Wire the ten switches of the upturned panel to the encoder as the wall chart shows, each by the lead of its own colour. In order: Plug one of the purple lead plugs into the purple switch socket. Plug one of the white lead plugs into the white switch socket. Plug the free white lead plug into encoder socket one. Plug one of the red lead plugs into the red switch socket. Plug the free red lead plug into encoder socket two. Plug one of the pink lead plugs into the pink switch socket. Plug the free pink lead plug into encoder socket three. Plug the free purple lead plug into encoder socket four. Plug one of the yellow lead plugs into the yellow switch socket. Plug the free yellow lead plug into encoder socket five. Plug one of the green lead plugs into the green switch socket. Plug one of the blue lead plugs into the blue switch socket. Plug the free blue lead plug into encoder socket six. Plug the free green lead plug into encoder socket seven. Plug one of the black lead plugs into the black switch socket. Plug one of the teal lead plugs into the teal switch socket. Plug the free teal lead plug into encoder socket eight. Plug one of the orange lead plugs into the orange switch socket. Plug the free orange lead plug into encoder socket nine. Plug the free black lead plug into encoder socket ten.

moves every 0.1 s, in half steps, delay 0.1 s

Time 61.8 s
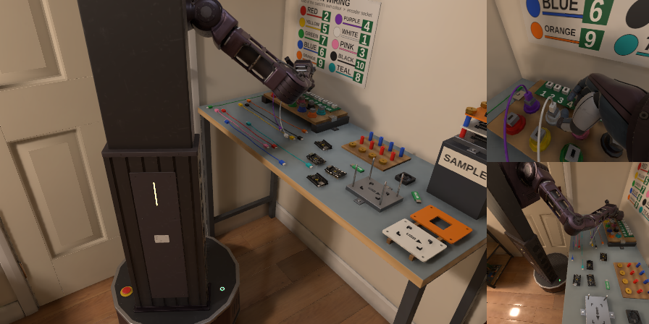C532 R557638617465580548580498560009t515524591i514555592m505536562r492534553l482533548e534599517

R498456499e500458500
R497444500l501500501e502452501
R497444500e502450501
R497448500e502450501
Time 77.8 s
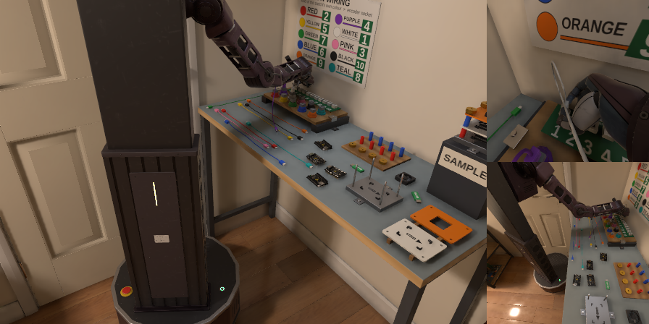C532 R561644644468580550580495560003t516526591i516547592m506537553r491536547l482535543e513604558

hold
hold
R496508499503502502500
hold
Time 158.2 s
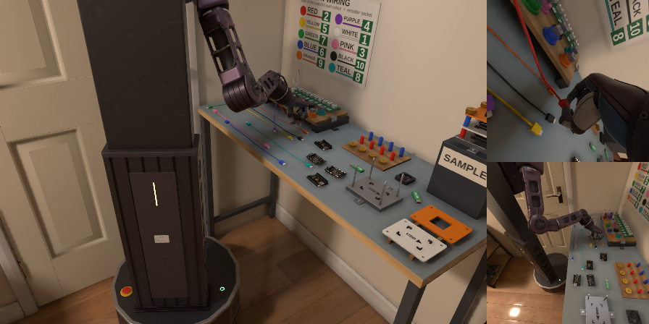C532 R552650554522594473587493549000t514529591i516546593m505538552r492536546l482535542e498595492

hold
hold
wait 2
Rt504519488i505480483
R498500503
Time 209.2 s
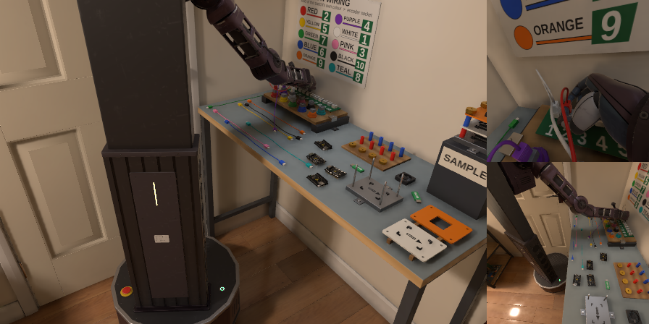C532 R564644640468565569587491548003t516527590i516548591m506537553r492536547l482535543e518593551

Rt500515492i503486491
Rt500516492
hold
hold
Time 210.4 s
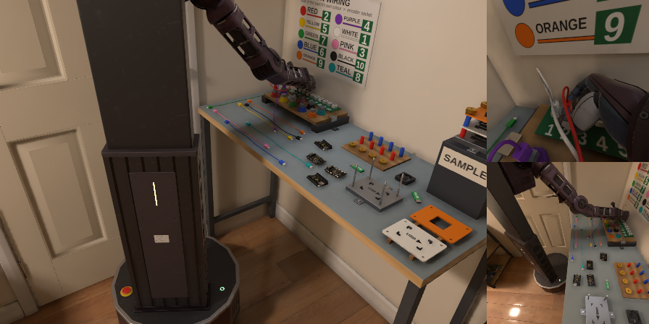C532 R564645641471568567587490548002t515528590i515548591m506537553r492536547l482535543e519593551

R498508496511502508500
R496508495516510509500
R496508495510514507500
R495508497502510501500
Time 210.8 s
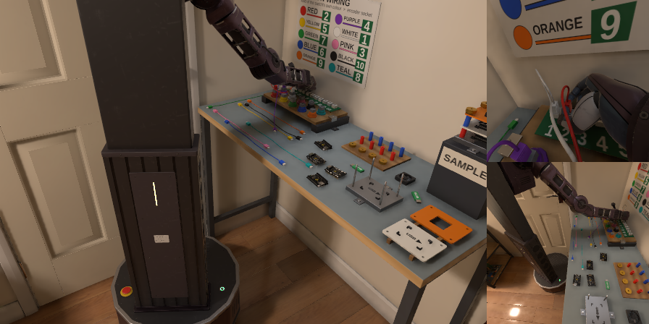C532 R564645641470563571588490547002t516528590i515548591m506537553r492536547l482535543e517594553

R494510498496502499500
hold
hold
hold
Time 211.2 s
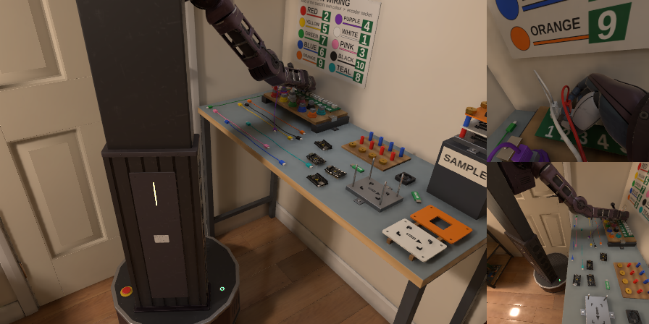C532 R564645640472564572589490544002t516528590i515548591m506537553r492536547l482535543e517594552

R496504499
R496498499
R496496499
R497496500
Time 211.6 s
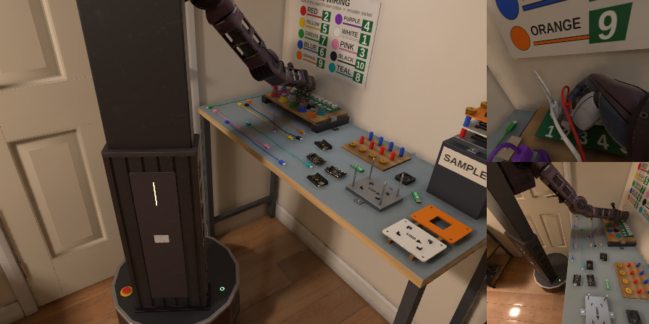C532 R564645641472564571589490544002t516528590i515548591m506537553r492536547l482535543e517594551

R497494500
hold
Rt500514493i504485489
hold
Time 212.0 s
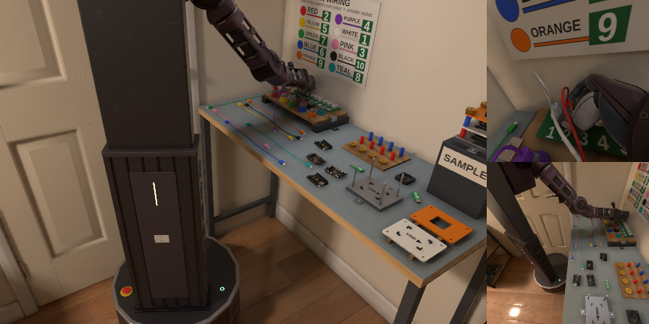C532 R564644641472564572589490544002t515528590i515548591m506537553r492536547l482535543e518594550

hold
R495498497508502496500
R496498495513506495500
R496500495511506495500
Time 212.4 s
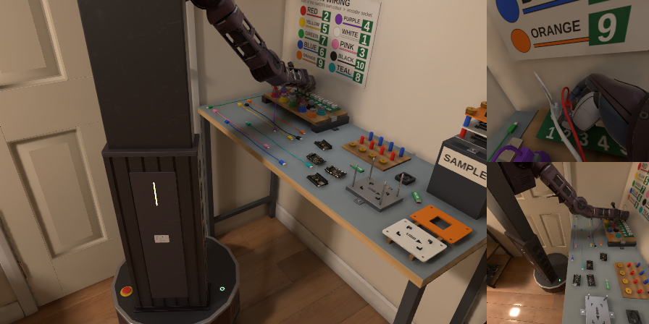C532 R564644641473563573589489543002t515528590i515548591m506537553r492536547l482535543e517595550

R498502496
R497504498501498498500
R498504499500496500500
R498506499498494499500
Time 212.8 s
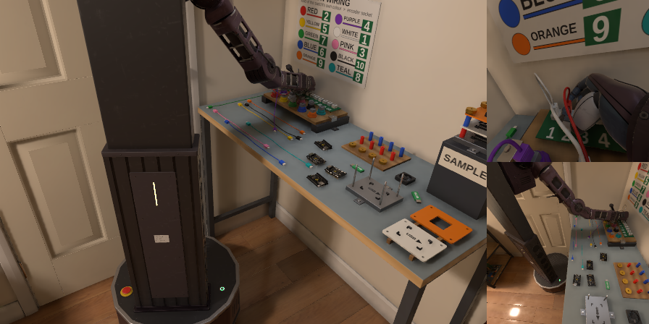C532 R564644640476560576590485541002t515528590i515548591m506537553r492536547l482535543e514596551

R498506499497492498500
R498506499494492498500
R498508499494494498500
R497508498494498498500
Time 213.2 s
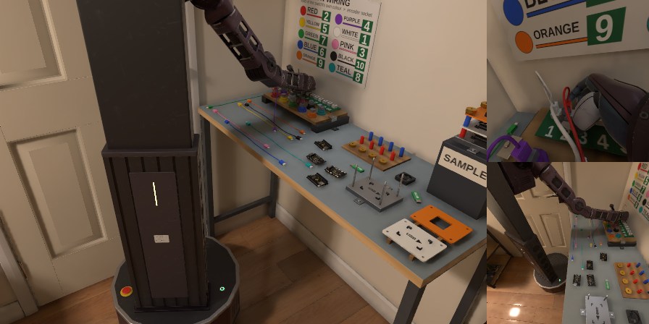C532 R564644640473561574588484545002t515528590i515548591m506537553r492536547l482535543e515595553

R496508499497502498500
hold
hold
Rt499516493i504484489
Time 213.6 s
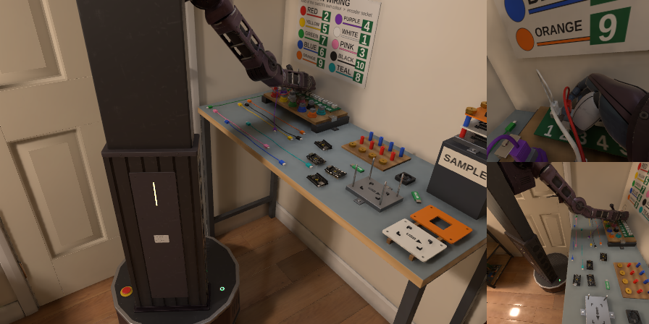C532 R564645640474563573588484545002t516528590i515548591m506537553r492536547l482535543e515595552

Rt499517492i504483488
Ri504483487
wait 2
R497508498499504502500
R497508498496506502500
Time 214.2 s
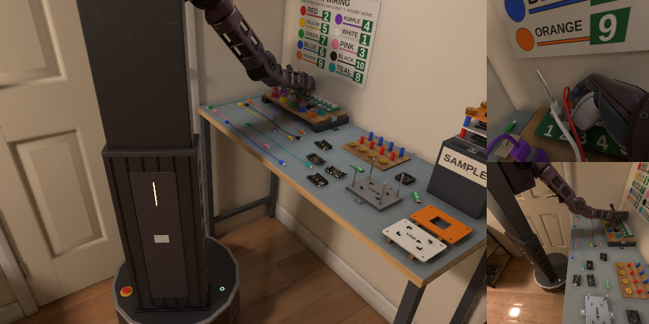C532 R564645640474563573588484546002t516528590i516548591m506537553r492536547l482535543e515595552

R496508499488502499500
R496508499483498493500e530482485
R496508499484494491500e529482491
R496508499489492495500
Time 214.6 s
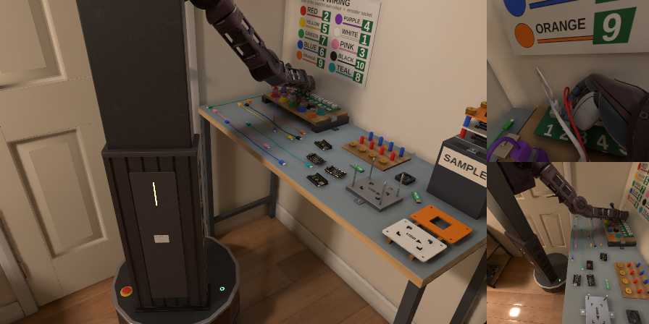C532 R564645641476568569588485545002t516528590i516548591m506537553r492536547l482535543e518593550

R497508498502496504500
R498508496515502510500
R497508493518510513500
R497510493513514509500
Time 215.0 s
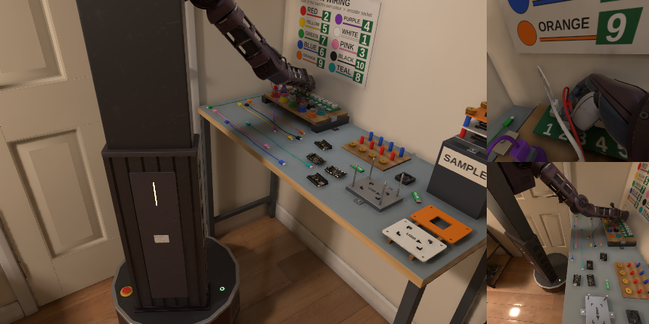C532 R564645641474568569587486547002t516528590i516548591m506537553r492536547l482535543e519593551

R495510497503510502500
R494510498494502498500
Rt501519490i503484490
hold
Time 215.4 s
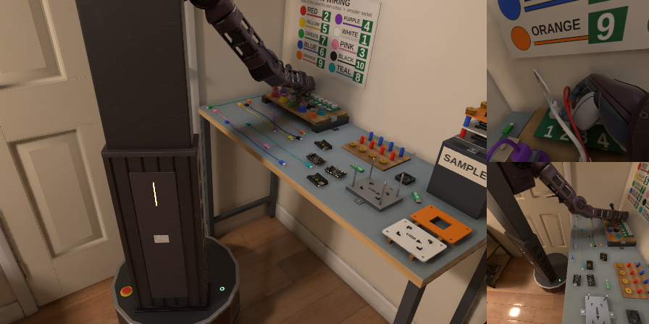C532 R564645640477565573590485542002t516528590i516548591m506537553r492536547l482535543e518594550

hold
R496508499502498501500
R496508499503496500500
R494508498497492493500
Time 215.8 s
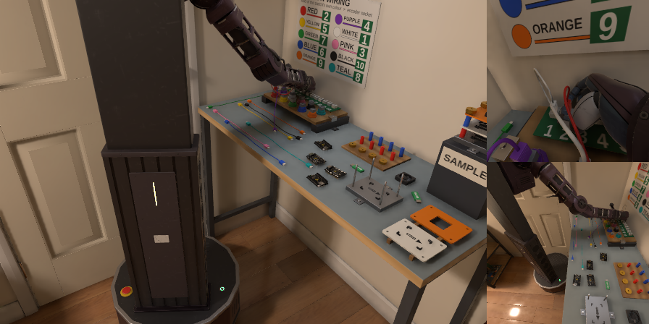C532 R564645640477565572589485542002t516528590i516548591m506537553r492536547l482535543e518593550

R494508501490490490500
R494510501487488491500t500517490i503483488
R496508499489490495500
R497508498502496504500t499517491
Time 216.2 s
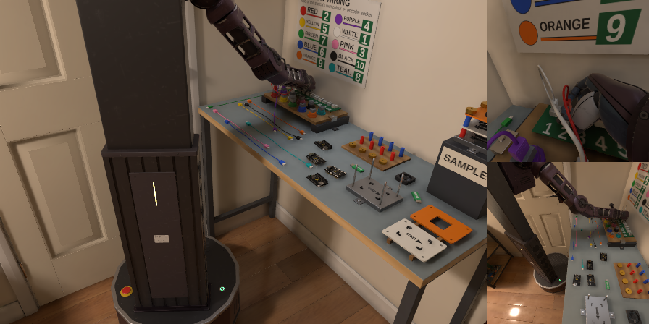C532 R564646641476570567586483549001t517529589i516548591m506537553r492536547l482535543e519592551

R498508496515502510500
R496508495518510513500
R496510495513514509500
R495512497504510505500
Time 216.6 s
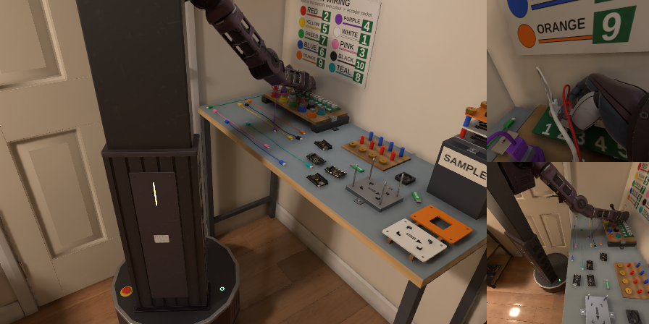C532 R564645640474565572587483547001t517529590i516548591m506537553r492536547l482536543e517594553

R491512499496504499500
hold
hold
R494512498
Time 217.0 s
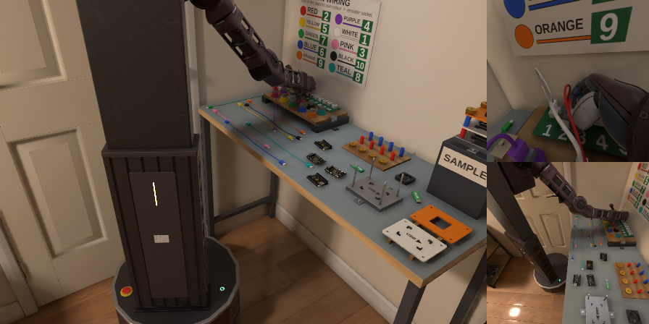C532 R564645640476565572588483544001t517529589i516548591m506537553r492537548l482536543e517594551

hold
hold
hold
R492510497502498497500
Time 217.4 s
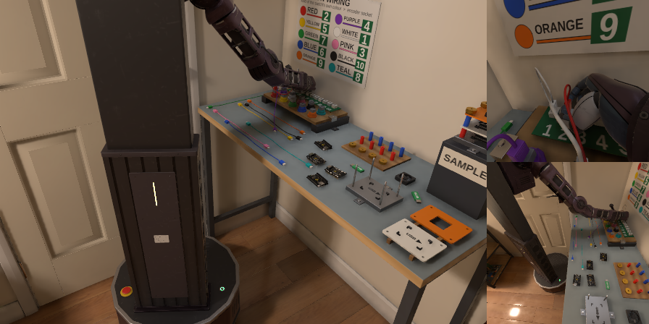C532 R564645640477565572588483544001t517529589i516548591m506537553r492537548l482536543e517594552

R491508499503496492500
R491508499496494488500
R490508500489492485500
R493508500488490486500t498516492i503482487
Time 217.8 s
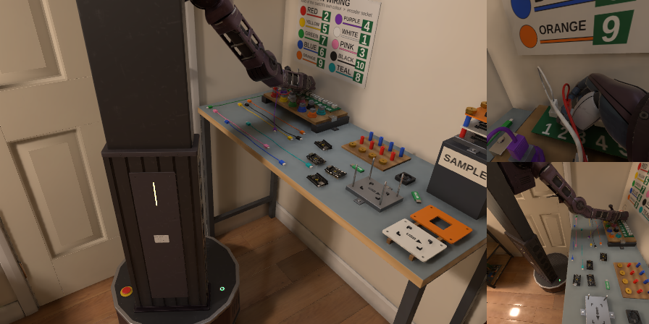C532 R564646640478567571586478547001t517529589i516548591m506537553r492537548l482536543e516595552

R496508499491490491500
R497510498503494502500
R498510496514500512500
R496510495518510513500
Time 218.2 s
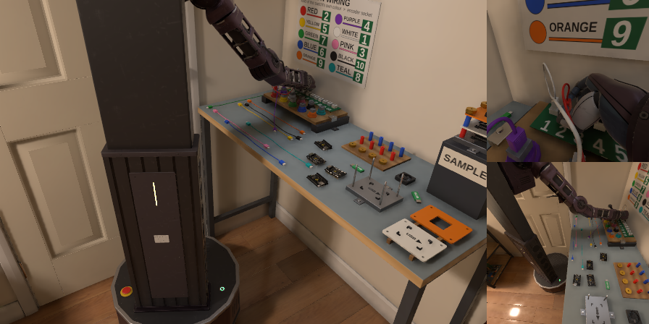C532 R564646640478571567581475553001t518529589i516548591m506537553r492536547l482535543e517594552

R496510495515514510500
R495512497502510504500
R494512498494502498500
hold
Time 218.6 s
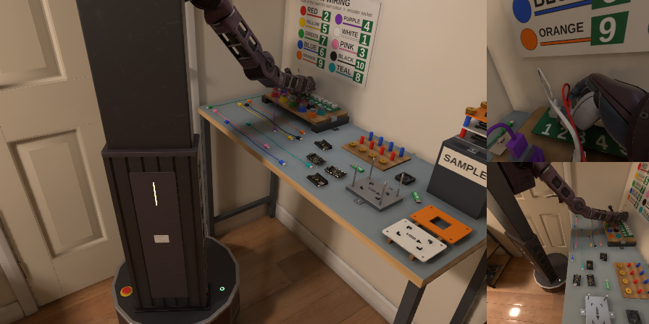C532 R564645640479564574586476546001t518529589i516548591m506537553r492537548l482536543e513595554

R494512498
hold
hold
R495510497501502506500
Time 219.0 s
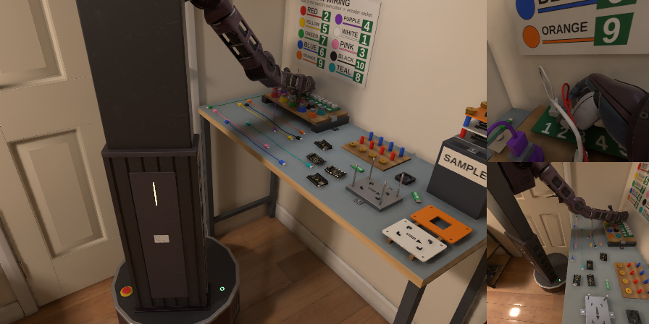C532 R564646640479566573585475547001t517529589i516548591m506537553r492536548l482536543e514595553

R495508497504504508500
R496510499498500503500
R493510500491496499500
R493510500488492496500
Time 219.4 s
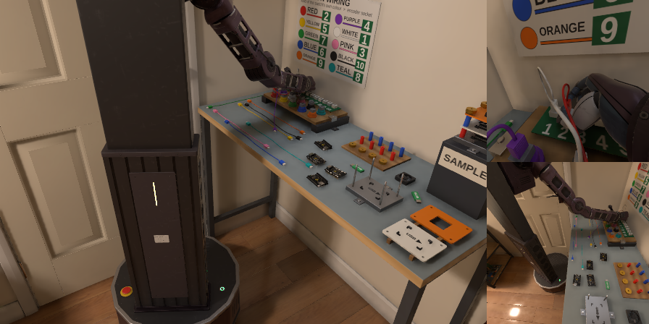C532 R564645640478565573586477546001t517529589i516548591m506537553r492536548l482536543e514595553

R496510499491492499500t497516493i503482486
R497510498502496504500
R498512496515502510500
R496512495518510513500
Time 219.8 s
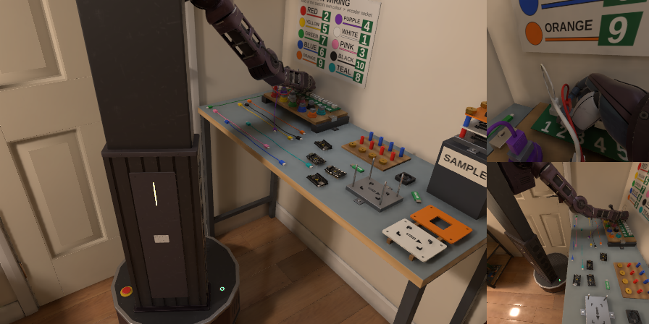C532 R564646640476568569583478551001t517529589i516548591m506537553r492536547l482535543e516594553

R496514495514516512500t500518490i503484489
R495516497504510505500
R492516497496504499500
R491516499
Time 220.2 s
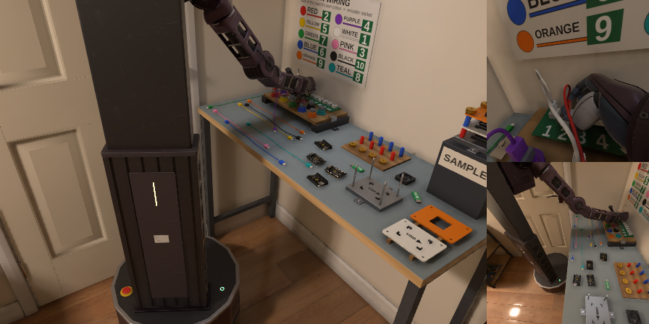C532 R564645640477561576587478544002t517528590i516548591m506537553r492537548l483536543e513595555

hold
R492514497499502504500
hold
hold
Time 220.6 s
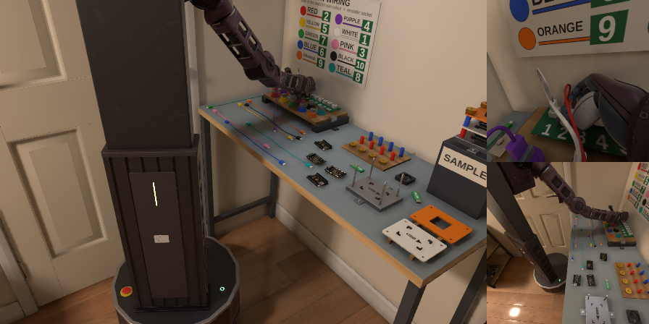C532 R564645640478563574587478545001t518529589i515548591m506537553r492537548l482536543e514595554

hold
R494506498502500501500
R496500499500500500500t499513494i502487493
Rt500505498i501495498
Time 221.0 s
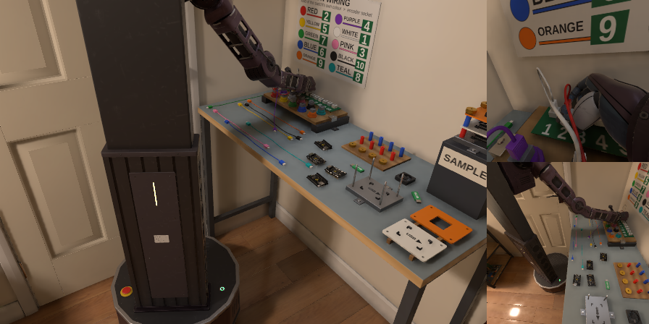C532 R564645640478564574586477546001t518529589i515548591m506537553r492537548l482536543e514595554

R497500498502502501500t500499500i500501500
Rt500497500i499503499
hold
hold
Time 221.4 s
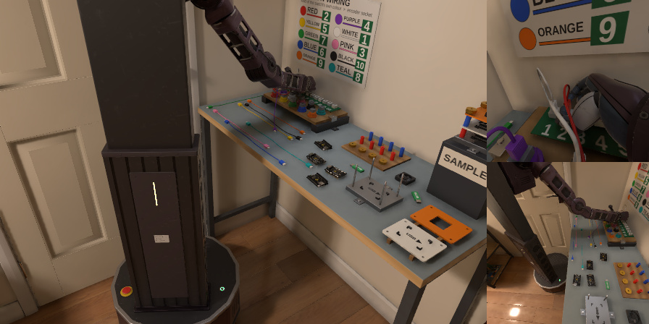C532 R564645640478564574586477545005t518526590i516551592m506537553r492536548l482536543e514596552

hold
R496500499
R496498499499500502500l500500501e509496494
R497496500488496506500e540478482
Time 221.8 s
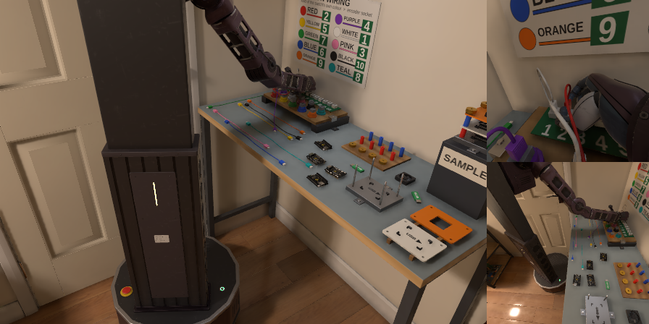C532 R564645640478564574586477545006t518526589i516551591m506537553r492536547l482536543e514596552

R497494500477494511500
R497492500471492514500
R498492496467490516500
R500492493474494513500t499501500i499502500m500499503r500499502l500500501
